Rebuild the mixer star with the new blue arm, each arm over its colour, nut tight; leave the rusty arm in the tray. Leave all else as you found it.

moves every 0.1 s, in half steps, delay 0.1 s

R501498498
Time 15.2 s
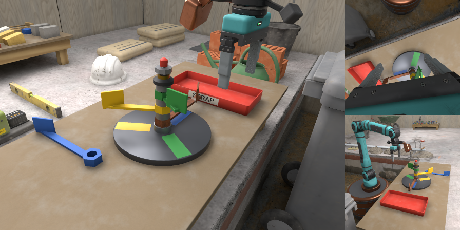C530 R538549376500600500436500424110

B501505500
B505517500
B509531500
B511538500
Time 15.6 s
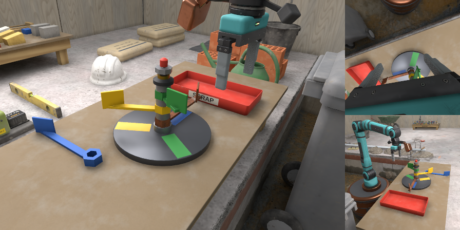C530 R533549373500600500435500424110

B509533500
B505519500
hold
hold
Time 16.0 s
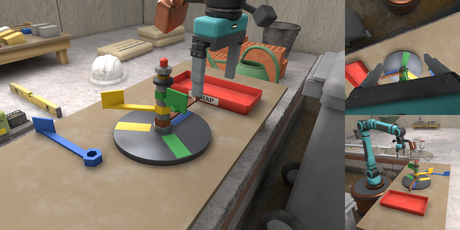C530 R524549367500600500436500424110

hold
hold
hold
hold
R494494508500524500460
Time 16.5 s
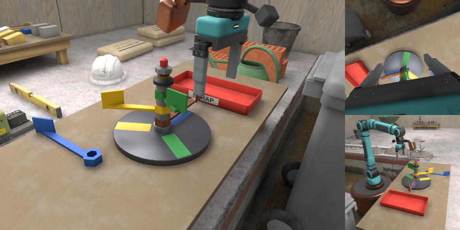C530 R525549367500600500436500424110

R487488518500550500460
R477482530500582500460
R472478539500602500462
R468474544500616500500
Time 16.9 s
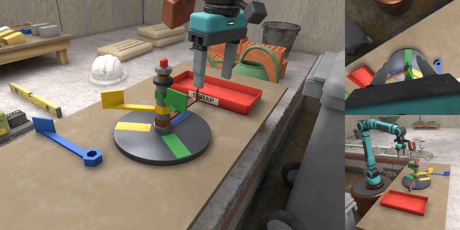C530 R522548371500600500415500447053

R467474545501622498500
R467474545501624498500
R467476545501624498500
R467476545500624500500
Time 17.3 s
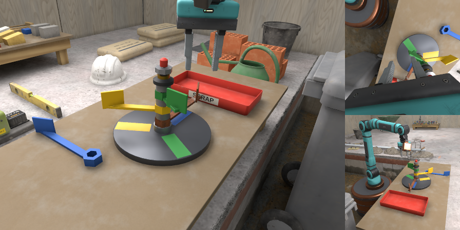C530 R516544379500600500401500517044

R465478547500624500500
R465478547500624500500
R465480547501624498500
R467480545501624498500
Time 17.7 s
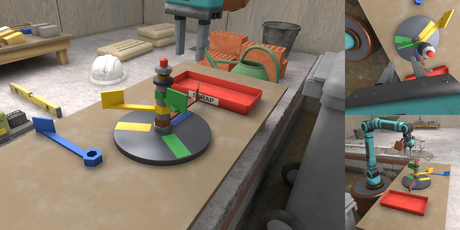C530 R510540387500600500439500579044

R467482545500624500500
R467486545500622500500
R469490542500614500500
R473498535500594500500
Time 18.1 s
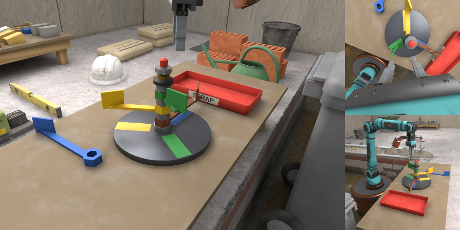C530 R504537396500600500508500600044

R481504523500570500500
R490506512500540500500
hold
R500498500502504501500
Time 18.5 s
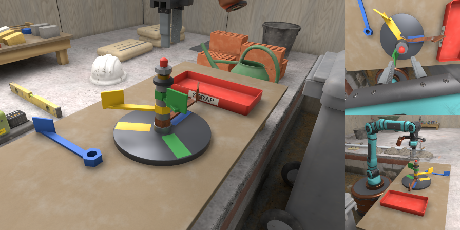C530 R501538400500600500545500589044

hold
hold
R492512501
R485528505
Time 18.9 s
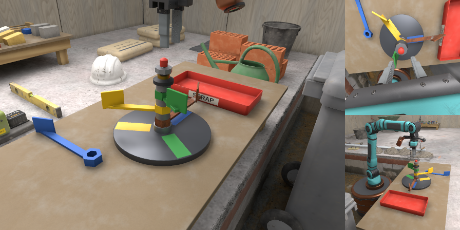C530 R501538400500600500547500588044

R479544509
R482548508
R488544505
R494536500
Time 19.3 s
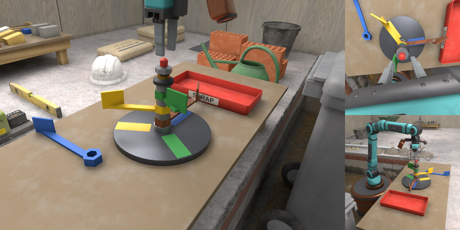C530 R498545402500600500547500588044

R498526499
R500520497
R500514497
hold
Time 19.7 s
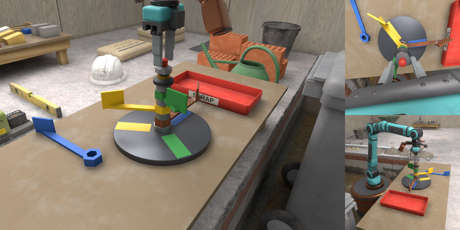C530 R497550402500600500547500588044

hold
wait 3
R503494497
hold
hold
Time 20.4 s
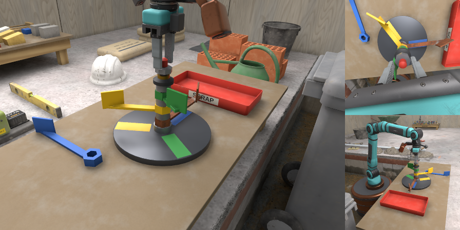C530 R497551402500600500547500588044

hold
hold
R500496497500500500460
R500496497500500500460
R500496497500500500465
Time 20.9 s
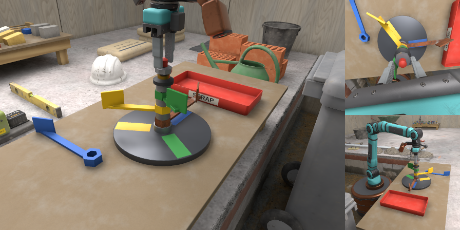C530 R497551402500600500547500588023

hold
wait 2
R500492497
R500480497
R500464497
